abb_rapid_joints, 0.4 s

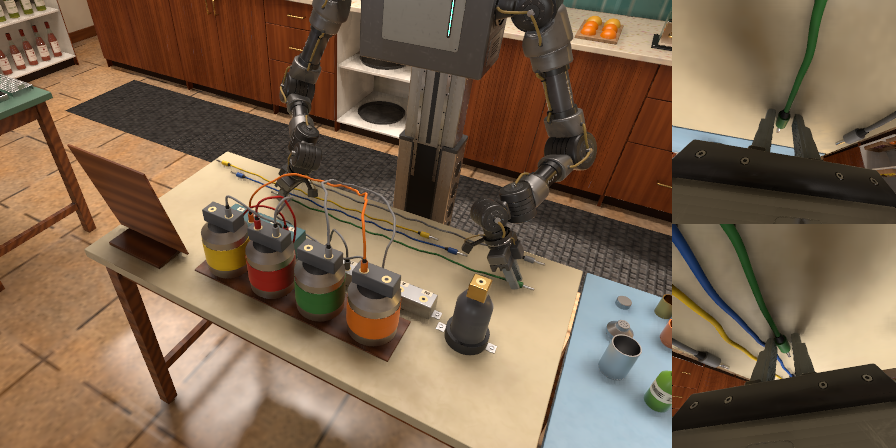R joints 3 27 -41 98 2 -104 -48, 339 -329 15, -4 -50 -86, 100 -8 -1, 21. L joints -3 29 -21 96 -24 -95 -43, 351 419 15, -1 51 -86, -100 -1 0, 25. Torso joints 926. Base. Camera 1361 451 935, -67 -38 -63, -50 87 0
T_ROB_R: MoveAbsJ [2.6,26.5,-41.1,97.8,1.7,-103.8,-48.1], vmax, fine, tool0;
T_ROB_R: g_MoveTo 21.3;
T_ROB_L: MoveAbsJ [-2.5,29.3,-21.5,95.9,-24.3,-95.4,-42.6], vmax, fine, tool0;
T_ROB_L: g_MoveTo 24.6;
Set_torso [925.7];
Set_base [0.0,0.0,0.0];

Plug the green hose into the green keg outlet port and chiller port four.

T_ROB_R: MoveAbsJ [2.7,26.7,-41.4,97.9,1.5,-103.6,-48.1], vmax, fine, tool0;
T_ROB_R: g_MoveTo 0.3;
T_ROB_L: MoveAbsJ [-2.5,29.5,-21.8,95.9,-24.4,-95.0,-42.6], vmax, fine, tool0;
T_ROB_L: g_MoveTo 0.0;
Set_base [0.1,0.0,0.0];
